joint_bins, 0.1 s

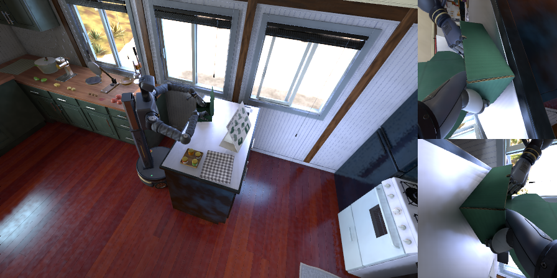R joints 79 42 -81 109 51 -48 -16, 606 -77 28, 66 -13 -74, 20 98 1, 4, tips 4 37 123, 21 56 123, 5 57 124, -13 58 121, -28 59 109. L joints 67 50 -65 100 79 -43 -63, 637 153 30, 72 -2 -69, 3 100 1, 3, tips 4 -38 123, 20 -55 123, 4 -57 124, -12 -59 121, -27 -59 109. Torso joints 616. Base. Camera 194 -1512 1327, 20 65 -73, 97 -25 4

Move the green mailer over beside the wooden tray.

131 128 129 129 131 126 127 0 128 129 128 128 128 128 128 127 128 128 128 128 128 127 128 130 128 129 128 130 125 129 0 128 129 129 128 127 129 128 128 128 128 128 128 128 128 128 128 128 128 128
